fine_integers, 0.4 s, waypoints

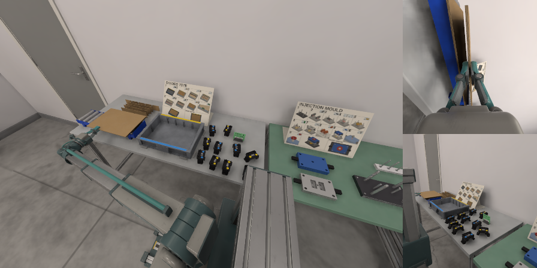R 918 -393 100, 1 -100 -1, 0 -1 100, 3. Base. Camera -18 93 799, 23 -67 -70, -95 -32 0
91842,-39333,9980,15794,62,73,274,0,0,0

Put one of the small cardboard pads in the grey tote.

77386,-42518,15955,17421,93,37,0,24,1,-1
